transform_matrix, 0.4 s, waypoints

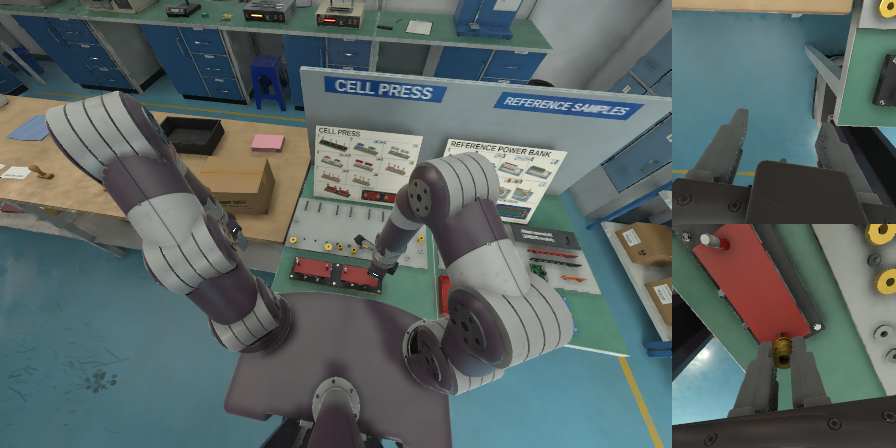R 283 -80 916, 0 0 -100, 94 -35 0, 17. L 281 393 992, 1 0 -100, -16 -99 -1, 67. Base. Camera 9 13 1640, 52 9 -85, 16 -99 0
right matrix: 0.350 0.937 0.001 0.283 0.937 -0.350 0.004 -0.080 0.004 0.000 -1.000 0.916; gripper: 0.017
left matrix: 0.987 -0.163 0.006 0.281 -0.163 -0.987 0.004 0.393 0.005 -0.005 -1.000 0.992; gripper: 0.067
base: 0.000 0.000 0.000

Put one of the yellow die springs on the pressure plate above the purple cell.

right matrix: 0.342 0.940 0.008 0.283 0.940 -0.342 -0.005 -0.080 -0.002 0.009 -1.000 0.906; gripper: 0.013
left matrix: 0.986 -0.167 0.007 0.281 -0.167 -0.986 0.008 0.392 0.005 -0.009 -1.000 0.992
base: 0.000 0.000 0.001
